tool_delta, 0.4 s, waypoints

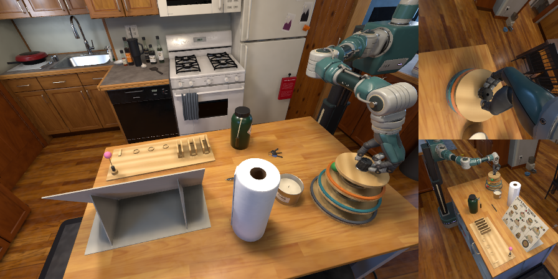R 486 463 422, -23 95 22, 71 32 -62, 29, tips 14 23 124, 23 67 125, 6 68 125, -10 42 57, -22 41 51. Base. Camera 667, -2 64 77, 100 4 0

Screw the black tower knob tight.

R499499499500535603486t502512497i499493498m500493497r500500499l500500500 B500500500
